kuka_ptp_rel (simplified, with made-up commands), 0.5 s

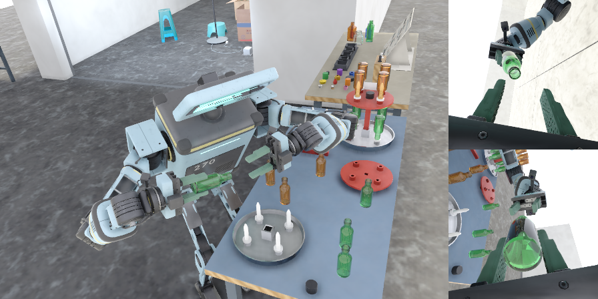R joints 96 53 -25 97 139 -74 46, 496 -217 366, 0 99 -12, -3 12 99, 40. L joints 121 34 -67 106 -52 32 -122, 489 -53 349, 0 -99 -11, 0 11 -99, 50. Torso joints 308. Base. Camera 1262 -502 995, -76 36 -54, 49 87 -11

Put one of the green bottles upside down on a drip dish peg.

R: PTP_REL {A1 21.41, A2 -11.52, A3 -13.87, A4 -6.80, A5 -15.37, A6 -10.98, A7 9.18}
R: GRIP(30.8)
L: PTP_REL {A1 4.26, A2 14.37, A3 -2.55, A4 4.52, A5 -0.12, A6 21.06, A7 -0.18}
SET_torso({t1 2.5})
